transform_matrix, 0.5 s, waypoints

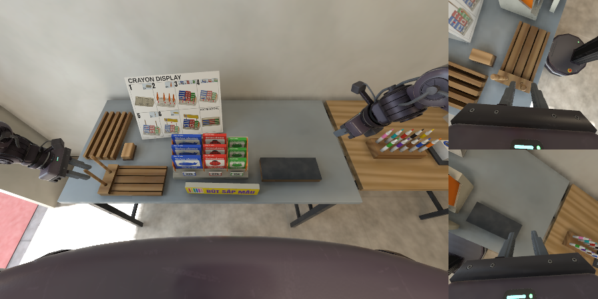R 512 -398 291, 38 0 -92, 52 -83 22, 34. L 419 512 157, 10 -40 -91, -96 -27 1, 32. Base. Head 0 57. Camera 125 1 773, 54 0 -84, 0 -100 0
right matrix: 0.765 0.517 0.384 0.512 0.561 -0.828 -0.001 -0.398 0.318 0.216 -0.923 0.291; gripper: 0.034
left matrix: 0.246 -0.964 0.103 0.419 -0.879 -0.266 -0.397 0.512 0.410 0.007 -0.912 0.157; gripper: 0.032
base: 0.000 0.000 0.000
head: 0.001 0.999

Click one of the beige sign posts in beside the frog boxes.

right matrix: 0.764 0.517 0.385 0.512 0.560 -0.828 0.001 -0.397 0.319 0.215 -0.923 0.291
left matrix: 0.246 -0.964 0.106 0.421 -0.879 -0.267 -0.396 0.505 0.410 0.004 -0.912 0.142
